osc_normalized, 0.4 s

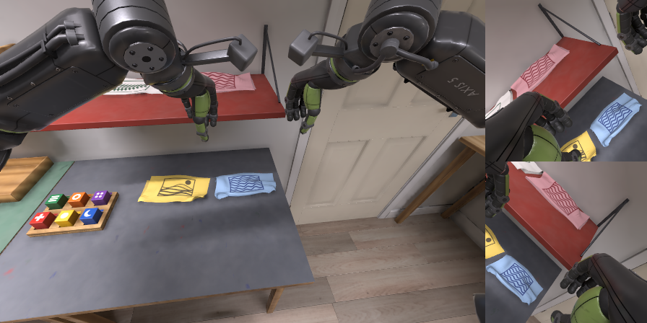R 458 -167 373, 6 2 -100, 98 20 6, 33, tips 15 23 124, 21 71 125, 4 71 125, -13 72 121, -28 74 109. L 455 28 371, 7 -2 -100, -97 22 -7, 33, tips 15 -23 125, 21 -71 126, 4 -71 125, -13 -71 122, -27 -73 109. Base. Head -6 42. Camera 106 -10 587, 74 -8 -67, -10 -99 0

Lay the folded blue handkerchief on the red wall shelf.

[0.001, 0.002, -0.260, 0.000, 0.000, 0.000, 0.31, 0.000, 0.000, 0.000, 0.000, 0.000, 0.000, 0.000, 0.000, 0.000, 0.000, 0.000, 0.000, 0.000, 0.000, 0.000, 0.004, 0.001, -0.259, 0.000, 0.000, 0.000, 0.30, 0.000, 0.000, 0.000, 0.000, 0.000, 0.000, 0.000, 0.000, 0.000, 0.000, 0.000, 0.000, 0.000, 0.000, 0.000, 0.000, 0.000, 0.000, 0.000, 0.000]
